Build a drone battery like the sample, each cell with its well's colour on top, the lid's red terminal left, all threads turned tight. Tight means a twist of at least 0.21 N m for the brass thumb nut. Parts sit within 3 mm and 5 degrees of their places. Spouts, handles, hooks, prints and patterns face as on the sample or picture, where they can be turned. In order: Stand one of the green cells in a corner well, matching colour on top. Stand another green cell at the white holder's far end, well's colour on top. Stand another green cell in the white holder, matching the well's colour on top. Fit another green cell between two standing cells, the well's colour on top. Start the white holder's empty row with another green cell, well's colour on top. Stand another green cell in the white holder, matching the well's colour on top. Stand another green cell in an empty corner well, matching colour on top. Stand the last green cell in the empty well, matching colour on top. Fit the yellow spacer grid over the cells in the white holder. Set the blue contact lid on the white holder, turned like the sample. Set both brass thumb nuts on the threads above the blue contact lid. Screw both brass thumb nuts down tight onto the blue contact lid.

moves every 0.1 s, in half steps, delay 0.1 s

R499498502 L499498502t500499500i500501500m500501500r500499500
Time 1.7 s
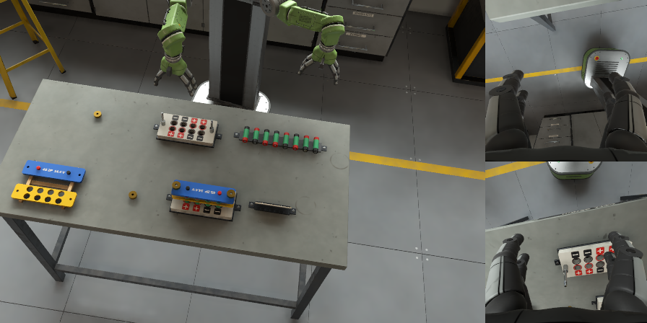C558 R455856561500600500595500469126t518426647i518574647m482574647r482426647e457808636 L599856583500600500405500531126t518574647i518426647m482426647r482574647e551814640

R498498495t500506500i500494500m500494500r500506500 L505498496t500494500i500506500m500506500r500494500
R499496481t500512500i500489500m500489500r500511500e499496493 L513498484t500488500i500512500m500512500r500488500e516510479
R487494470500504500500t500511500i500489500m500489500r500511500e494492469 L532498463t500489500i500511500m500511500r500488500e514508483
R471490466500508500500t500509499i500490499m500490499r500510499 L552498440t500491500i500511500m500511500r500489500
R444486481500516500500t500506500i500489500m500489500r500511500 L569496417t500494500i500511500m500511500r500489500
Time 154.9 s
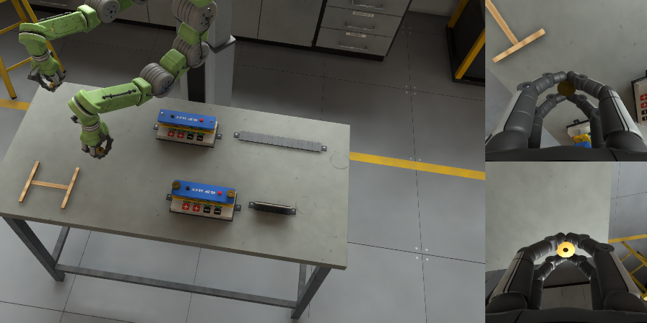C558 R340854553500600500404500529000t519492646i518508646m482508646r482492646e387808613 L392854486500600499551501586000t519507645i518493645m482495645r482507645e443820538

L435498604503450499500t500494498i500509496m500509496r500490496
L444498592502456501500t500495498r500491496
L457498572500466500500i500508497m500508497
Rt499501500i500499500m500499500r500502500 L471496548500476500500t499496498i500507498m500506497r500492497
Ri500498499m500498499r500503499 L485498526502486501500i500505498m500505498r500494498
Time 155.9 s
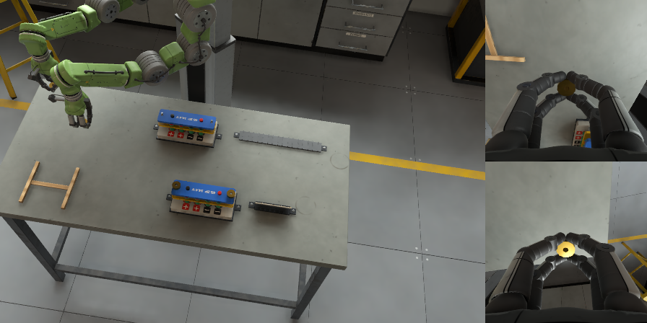C558 R340854553500600500404500529000t519492646i518508646m482508646r482492646e387808613 L376854511500600501511499599000t519508646i518492645m482494645r482507645e438819547

Ri500499500r500500499 Lt500497499i500504498m500504498r500495498
Ri500500499 L504498500t499496499i500506498m500506498r500494498
Ri500501500
Li500505498m500505498
Rt500499500 Lt500498499i500504499m500503498r500496498
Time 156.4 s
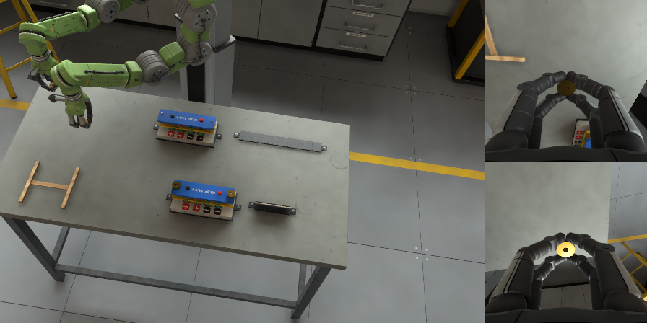C558 R340854553500600500404500529001t519492646i518508646m482507647r482492646e387808613 L376854510500600501511499599000t519508646i518492645m482494646r482507646e438819547

Rm500501499 Li500502499m500502499r500497499
Lt500499500i500501500m500501500r500499500
Ri500499500 Lt499500500i500501500m500499500 B497500506
Rt499502499i500496499m500497499r500503499 Li500501500r500499500 B491501517
Rt499505498i500493497m500494498r500506498 Lr500500499 B483501531
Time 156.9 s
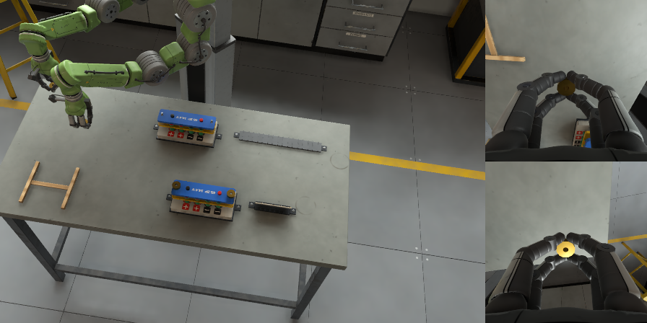C558 R341854552500600500404500528001t519491646i518508646m482508646r482492646e388808612 L377854510500600501510499600001t519508646i518491646m482493646r482507646e441819548

Ri500493497m500493498r500507498 L507496504i500501500 B476502544
Rm500494498r500506498 L509496505499500502500i500501500 B471501555
Rt500503499i500495498m500496498r500505498 Li500499500r500500501 B466502564
Rt500502500i500497499m500497499r500503499 Li500500499 B462501571
Rt500501500i500498499m500498499r500502499 Lr500499500 B458502577
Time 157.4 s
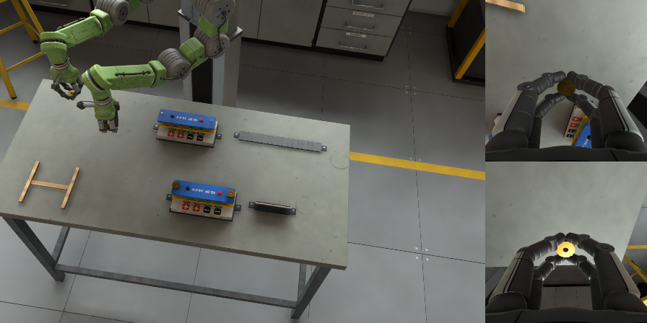C558 R367854541500600500401500510000t519492646i518507646m482507646r482493646e403808608 L410854506500600500492500600001t519508646i518491646m482492646r482508646e467819556

Ri500499500m500499500r500501500 B457501580
Rt499500500 L501496503 B456501581
Ri500499500m500500499r500501500 Li500501500m500501500 B457500580
Rm500500499 Lt500499500i500502500m500502500r500498499 B459501577
Li500503499 B462501572
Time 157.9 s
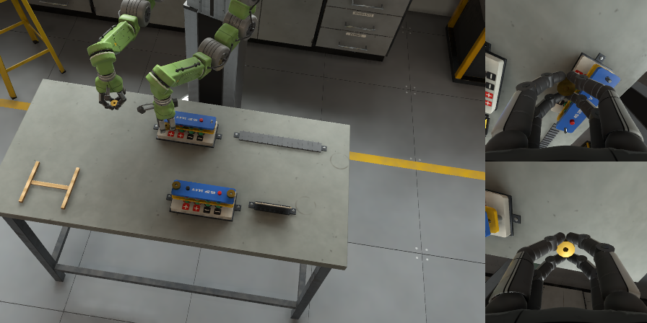C558 R413854533500600500402500479001t519491646i518508646m482508646r482492646e424808608 L465854514499600500462500592001t519508646i518491646m482492646r482508646e501819576

Ri500500499m500500501r500500499 Li500502499 B466501564
Li500501500 B472501554
Lm500500499r500499500 B477502544
Rr500500501 Lt499500500 B483502532
Li500501500 B490501518
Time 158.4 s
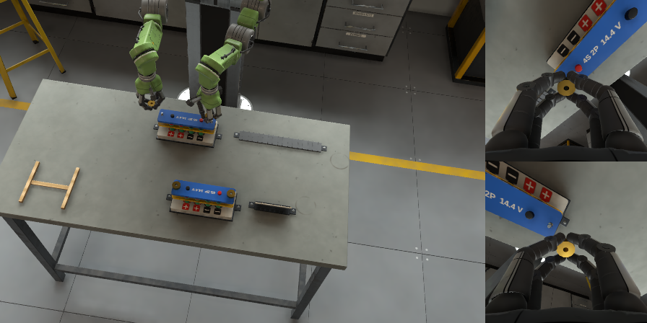C558 R439854535500600500407500463001t519492646i518509646m482508646r482492646e438808611 L493854525499600500446500584001t519508646i518491646m482492646r482508646e519819593

Lm500500501r500500499
Ri500500501
hold
Lr500500501
Li500500499
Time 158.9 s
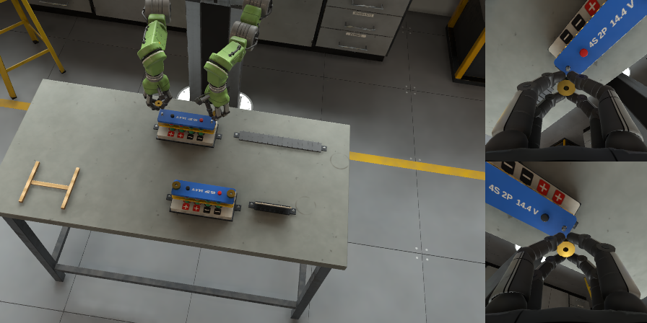C558 R441854535500600500408500461002t519492646i518509647m482508647r482492647e438808611 L496854525500600500444500583001t519508646i518491646m482492646r482508646e520819594

Lm500499500
hold
Li500500501
hold
hold
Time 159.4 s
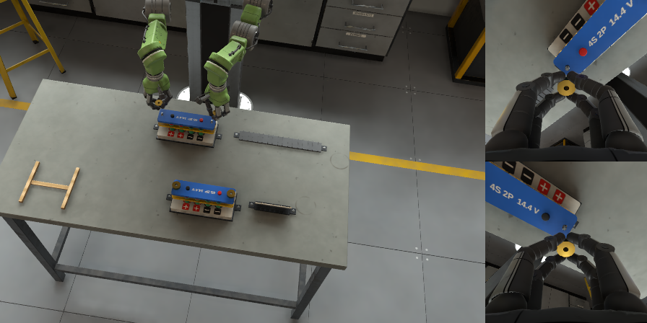C558 R441854536500600500408500461002t519492646i518509647m482508647r482492647e438808611 L496854526500600500444500583001t519508646i518491646m482492646r482508647e520819594

hold
R502498501 L499498502
R503500499 L496500503
R505502496 L496502500
R506502494 L494504499
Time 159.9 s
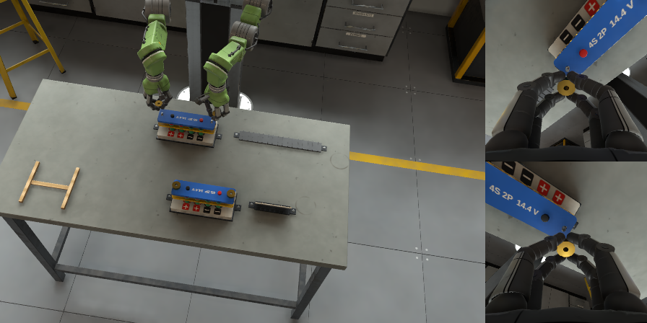C558 R442854535500600500408500461002t519492646i518509647m482508647r482492647e439808611 L495854526500600500444500583001t519508646i518491647m482492646r482508647e519819594

R507504492 L492504498
R507504492 L490504497
R506504494 L492504498
R506502494 L492504498
R506502494 L491504500
